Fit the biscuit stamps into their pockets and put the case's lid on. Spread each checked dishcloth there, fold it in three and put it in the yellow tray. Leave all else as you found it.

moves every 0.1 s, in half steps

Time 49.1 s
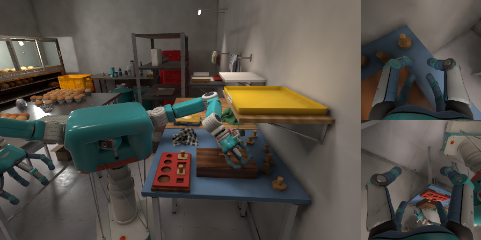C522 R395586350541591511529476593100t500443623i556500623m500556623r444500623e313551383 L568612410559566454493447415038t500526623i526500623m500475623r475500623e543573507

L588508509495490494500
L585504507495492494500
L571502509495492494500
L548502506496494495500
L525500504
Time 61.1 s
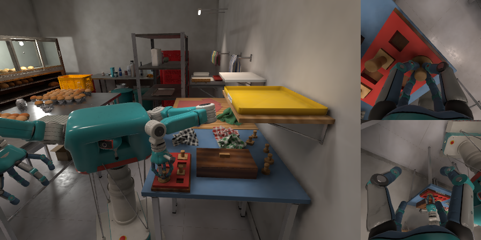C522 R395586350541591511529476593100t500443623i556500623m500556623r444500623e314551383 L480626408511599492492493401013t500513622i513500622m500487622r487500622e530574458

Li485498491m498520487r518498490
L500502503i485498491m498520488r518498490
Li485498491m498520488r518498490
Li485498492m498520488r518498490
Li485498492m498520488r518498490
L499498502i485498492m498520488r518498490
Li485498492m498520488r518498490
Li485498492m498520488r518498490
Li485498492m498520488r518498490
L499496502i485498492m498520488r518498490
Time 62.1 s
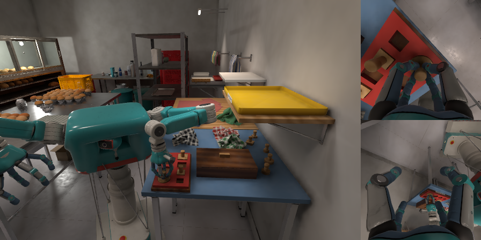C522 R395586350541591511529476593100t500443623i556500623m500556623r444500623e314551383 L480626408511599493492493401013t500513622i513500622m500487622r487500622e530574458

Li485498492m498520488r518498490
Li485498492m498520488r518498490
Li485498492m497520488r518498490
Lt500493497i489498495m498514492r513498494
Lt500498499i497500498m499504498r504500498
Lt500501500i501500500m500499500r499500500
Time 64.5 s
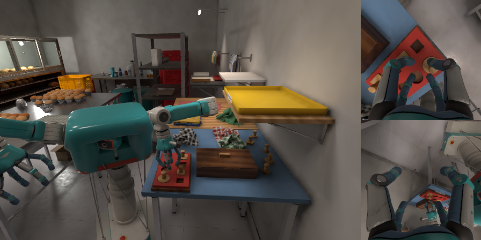C522 R395586350541591511529476593100t500443623i556500623m500556623r444500623e314551383 L490613412519597485496485401038t500526623i526500623m500475623r474500623e533568465

L583486536480490477500
L585488537480490477500
L584488538480488477500
L582488537481488478500
L583488536481488478500
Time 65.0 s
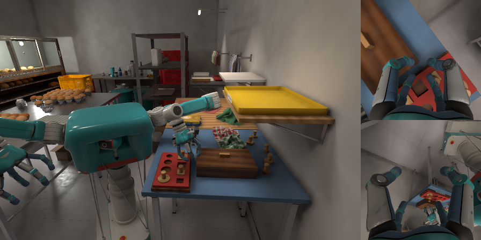C522 R395586350541591511529476593100t500443623i556500623m500556623r444500623e314551383 L514610421541586471501467406038t500526623i526500623m500475623r474500623e540568488

L583486536479490479500
L583488536479490479500
L583488536480488477500
L585490534481488478500
L586494535483488482500
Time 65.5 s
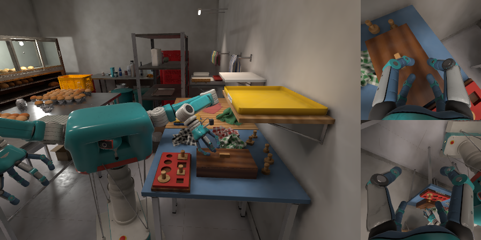C522 R395586350541591511529476593100t500443623i556500623m500556623r444500623e314551383 L538608430560570461502450414038t500526623i526500623m500475623r474500623e541570512

L585500537490490487500
L585504537496492492500
L585506537496492495500
L585508537498490496500
L583508536498490496500
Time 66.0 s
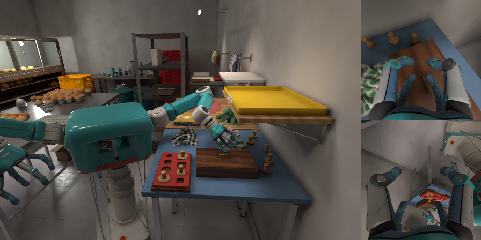C522 R395586350541591511529476593100t500443623i556500623m500556623r444500623e314551383 L562609440568564464507446416038t500526623i526500623m500475623r474500623e536570529

L583508536498492496500
L585508537496492495500e487504530
L585508537496492495500
L585508537498492496500
L581510536498490496500
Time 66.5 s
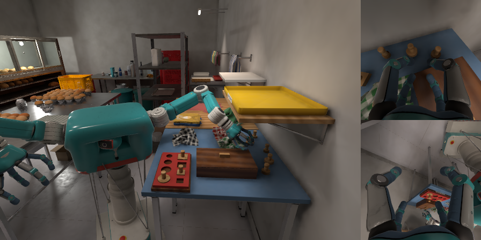C522 R395586350541591511529476593100t500443623i556500623m500556623r444500623e314551383 L586612450573560468511444418038t500526623i526500623m500475623r474500623e533570537

L567506528498492496500
L547502521500496497500
L523500513
L505498504498498499500
hold
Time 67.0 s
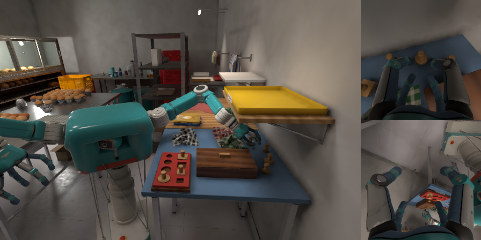C522 R395586350541591511529476593100t500443623i556500623m500556623r444500623e314551383 L594613453575559470513442419038t500526623i526500623m500475623r474500623e532570537

hold
hold
hold
Le503512502
hold
L500496500e504516501
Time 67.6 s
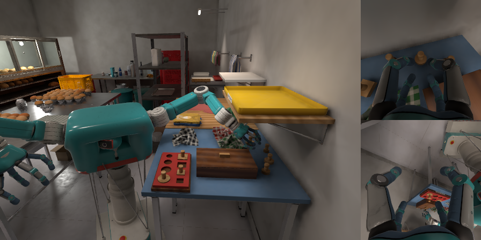C522 R395586350541591511529476593100t500443623i556500623m500556623r444500623e314551383 L594613453575558470513442419038t500526623i526500623m500475623r474500623e533571537

Le503516502
hold
Le502514504
hold
Le503518502
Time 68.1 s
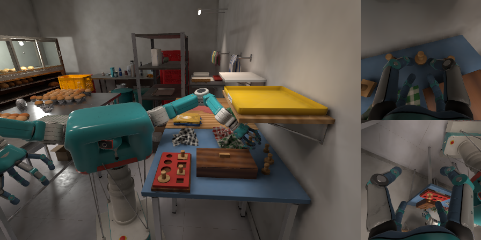C522 R395586350541591511529476593100t500443623i556500623m500556623r444500623e314551383 L594614453575559470513442419038t500526623i526500623m500475623r474500623e533575538

hold
Le503520502
hold
L499494502e503520500
Le502528504
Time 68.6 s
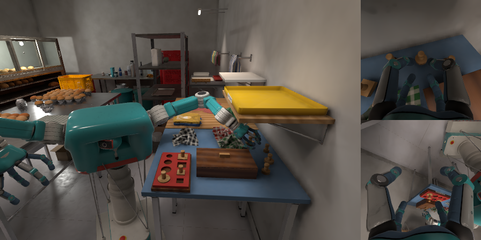C522 R395586350541591511529476593100t500443623i556500623m500556623r444500623e314551383 L594613453575559470513443419038t500526623i526500623m500475623r474500623e534580539

hold
L500498500
hold
hold
L508500499502500504500
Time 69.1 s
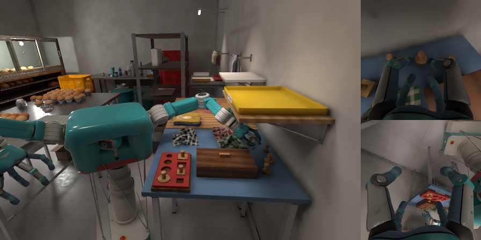C522 R395586350541591511529476593100t500443623i556500623m500556623r444500623e314551383 L595614453575559470513443419038t500526623i526500623m500475623r474500623e534582539

L516504495506500509500
L527510491508500516500
L535514487507500520500
L539516485509500522500
L538516486509500522500
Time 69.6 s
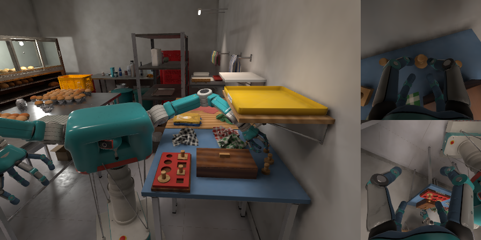C522 R395586350541591511529476593100t500443623i556500623m500556623r444500623e314551383 L603618450564573475522452415038t500526623i526500623m500475623r474500623e537574529

L537516488509500522500e512470444
L534518488509500522500e513482442
L524522491509500522500
L518520493509498522500
L514520495509498522500
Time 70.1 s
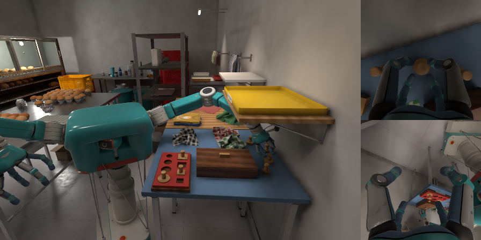C522 R395586350541591511529476593100t500443623i556500623m500556623r444500623e314551383 L609623447551584481529462412038t500526623i526500623m500475623r474500623e540569515

L499498502500500500500
hold
hold
L499496502
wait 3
Le504514505
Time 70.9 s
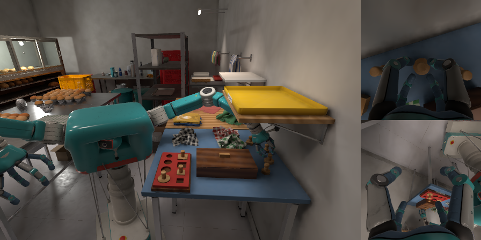C522 R395586350541591511529476593100t500443623i556500623m500556623r444500623e314551383 L610623447550584481529462412038t500526623i526500623m500475623r474500623e540569515

hold
L500500503
Le503512502
hold
Le504514505
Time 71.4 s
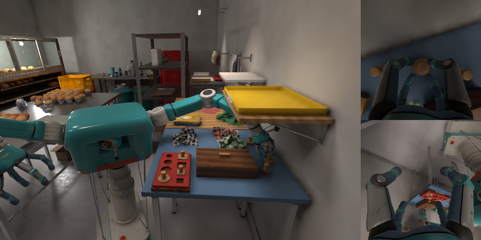C522 R395586350541591511529476593100t500443623i556500623m500556623r444500623e314551383 L610624447551584481530463412038t500526623i526500623m500475623r474500623e541572516

hold
Le503512502
hold
L499500502e503514502
Le503514502
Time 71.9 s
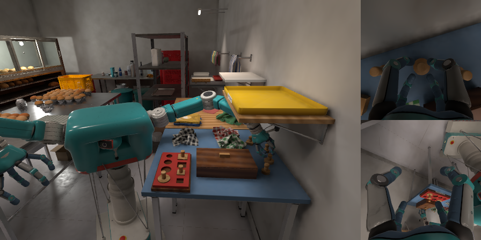C522 R395586350541591511529476593100t500443623i556500623m500556623r444500623e314551383 L610623447551584481529462412038t500526623i526500623m500475623r474500623e542575517

hold
hold
hold
hold
L502502501501500506500
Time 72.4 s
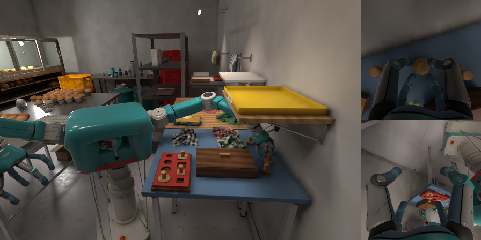C522 R395586350541591511529476593100t500443623i556500623m500556623r444500623e314551383 L610623447550584481530463412038t500526623i526500623m500475623r474500623e542576517

L506508499503500510500
L508514496504500515500
L511516496506498519500
L508514496505498516500
L504510498504500511500
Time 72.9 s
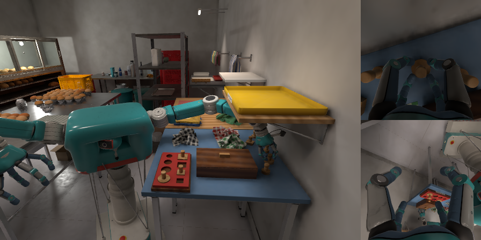C522 R395586350541591511529476593100t500443623i556500623m500556623r444500623e314551383 L612628446538591485535471411038t500526623i526500623m500475623r474500623e544580510

L502504501502500507500
hold
hold
hold
Lt500494500i494500500m500505500r506500500
hold
